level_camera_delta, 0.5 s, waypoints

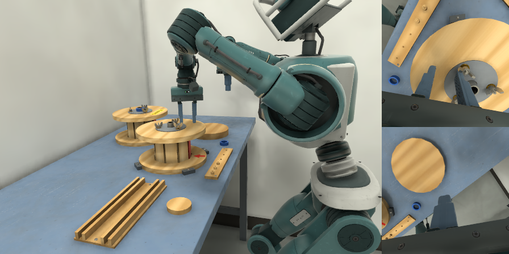R 169 205 1355, 0 100 0, 73 0 68, 0. L -23 259 995, -1 100 1, -100 -1 -9, 35. Base. Camera 424, -1 28 96, 100 5 0

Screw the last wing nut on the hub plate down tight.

R500500500 L486501471500500500499 B500500500
